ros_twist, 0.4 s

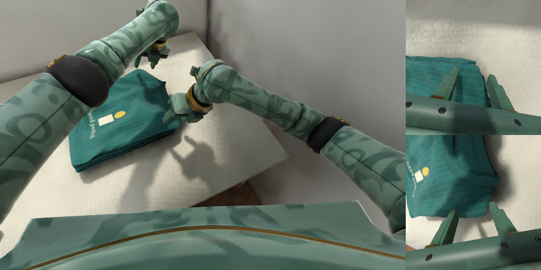R 432 69 885, 10 57 -81, 37 -78 -50, 56. L 676 190 897, 18 51 -84, 38 -82 -42, 50. Base. Camera 148 -3 1309, 46 -2 -89, -5 -100 0

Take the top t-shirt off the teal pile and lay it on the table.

right_twist: {linear: {x: -0.001, y: -0.002, z: -0.047}, angular: {x: 0.00, y: 0.00, z: 0.02}}
right_gripper: {position: 0.056}
left_twist: {linear: {x: 0.007, y: -0.003, z: -0.048}, angular: {x: 0.00, y: 0.01, z: 0.02}}
left_gripper: {position: 0.050}
cmd_vel: {linear: {x: 0.000, y: 0.000}, angular: {z: 0.000}}
